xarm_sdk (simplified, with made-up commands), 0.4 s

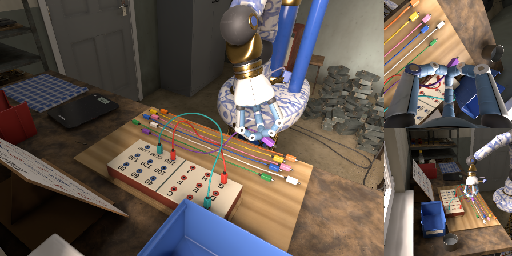R 482 173 175, 4 39 -92, 92 35 19, 1, tips 0 -9 132, 6 3 130, -8 7 132. Base. Camera 968 263 521, -71 -41 -58, -52 85 3
arm.set_servo_cartesian([482.0, 172.6, 175.5, 168.5, -20.3, 115.0])
arm.set_gripper_position(6)
arm.move_thumb(0.0, -8.7, 132.1)
arm.move_index(5.6, 3.5, 129.8)
arm.move_middle(-7.9, 6.6, 132.4)
base.move(0.0, 0.0, 0.0)

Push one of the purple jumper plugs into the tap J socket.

arm.set_servo_cartesian([516.2, 73.5, 198.5, 175.1, -9.8, 108.1])
arm.set_gripper_position(0)
arm.move_thumb(0.0, -2.8, 127.9)
arm.move_index(0.3, 0.3, 126.0)
arm.move_middle(0.4, -0.2, 125.6)
base.move(0.1, 0.2, 0.0)
